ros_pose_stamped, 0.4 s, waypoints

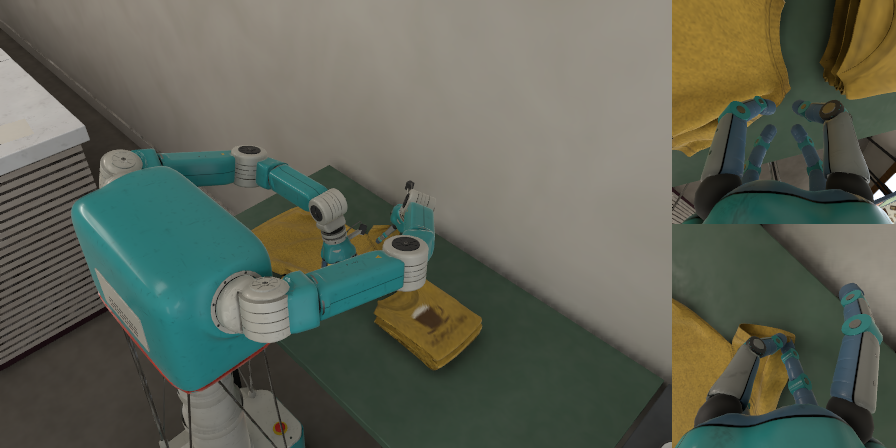R 647 -79 844, 28 51 -81, 6 -85 -52, 0, tips 0 -5 124, 75 0 122, 0 3 127, -75 0 121. L 358 -157 887, -1 -27 -96, 69 -70 19, 30, tips 0 22 123, 21 0 123, 0 -22 123, -21 0 123. Base. Camera -302 -843 1929, 51 55 -67, 73 -68 -1
right_pose: {position: {x: 0.6472, y: -0.0795, z: 0.8439}, orientation: {x: -0.952, y: 0.010, z: -0.146, w: 0.270}}
right_gripper: {position: 0.0000}
right_thumb: {thumb_x: 0.0000, thumb_y: -0.0052, thumb_z: 0.1239}
right_index: {index_x: 0.0753, index_y: 0.0000, index_z: 0.1217}
right_middle: {middle_x: 0.0000, middle_y: 0.0030, middle_z: 0.1266}
right_ring: {ring_x: -0.0755, ring_y: 0.0000, ring_z: 0.1214}
left_pose: {position: {x: 0.3581, y: -0.1575, z: 0.8868}, orientation: {x: 0.919, y: 0.369, z: -0.053, w: 0.125}}
left_gripper: {position: 0.0300}
left_thumb: {thumb_x: 0.0000, thumb_y: 0.0216, thumb_z: 0.1232}
left_index: {index_x: 0.0212, index_y: 0.0000, index_z: 0.1230}
left_middle: {middle_x: 0.0000, middle_y: -0.0218, middle_z: 0.1233}
left_ring: {ring_x: -0.0210, ring_y: 0.0000, ring_z: 0.1229}
base: {forward: 0.0000, left: 0.0000, turn_left: 0.000}

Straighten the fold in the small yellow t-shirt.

right_thumb: {thumb_x: 0.0000, thumb_y: 0.0218, thumb_z: 0.1027}
right_index: {index_x: 0.0759, index_y: 0.0000, index_z: 0.1215}
right_middle: {middle_x: 0.0000, middle_y: -0.0389, middle_z: 0.0899}
right_ring: {ring_x: -0.0759, ring_y: 0.0000, ring_z: 0.1218}
left_pose: {position: {x: 0.4046, y: -0.0227, z: 0.9408}, orientation: {x: 0.857, y: 0.508, z: -0.033, w: 0.078}}
left_gripper: {position: 0.0299}
left_thumb: {thumb_x: 0.0000, thumb_y: 0.0214, thumb_z: 0.1230}
left_index: {index_x: 0.0214, index_y: 0.0000, index_z: 0.1228}
left_middle: {middle_x: 0.0000, middle_y: -0.0219, middle_z: 0.1227}
left_ring: {ring_x: -0.0212, ring_y: 0.0000, ring_z: 0.1227}
base: {forward: 0.0002, left: 0.0000, turn_left: 0.000}
